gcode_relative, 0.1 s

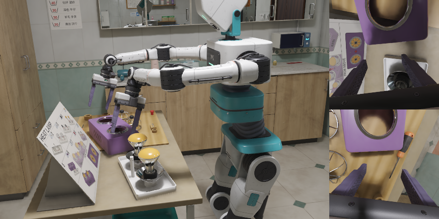R 689 -361 142, 33 5 -94, 92 23 33, 85. L 556 18 124, 30 18 -94, -89 -31 -34, 85. Base. Camera 519 1317 625, -11 -95 -30, -99 13 -4

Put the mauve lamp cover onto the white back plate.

T1 G91 G1 X1.6 Y2.3 Z-6.7 A-0.7 B-0.7 C2.9 S85.1
